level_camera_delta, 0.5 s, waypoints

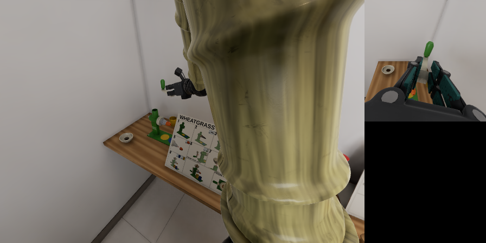R -52 261 666, -54 38 75, 81 0 59, 23. Base. Head -39 34. Camera 636, 0 56 83, 100 0 0

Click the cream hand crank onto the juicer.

R502498498501499500478 B541503576 E500500
